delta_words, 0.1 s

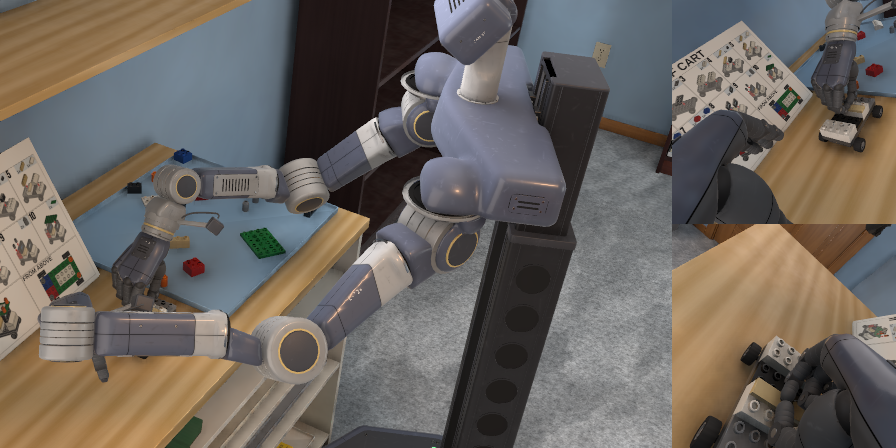R -232 1049 1310, -2 100 -4, -42 -5 -90, 0, tips 18 39 103, 20 54 104, 7 43 74, -10 40 65, -21 39 60. L -266 928 1068, 13 94 33, 45 24 -86, 96, tips 15 12 123, 21 -106 124, 4 -106 125, -13 -107 122, -28 -104 102. Base. Camera 1098, 6 53 84, 99 -11 0

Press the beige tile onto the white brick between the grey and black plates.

R right 2 down 9 away 2 tipaway 1 tipright 1 open 1t501508497i501492498m500500497r500500497l501500497 L left 1 down 1 tipaway 0 B500500500
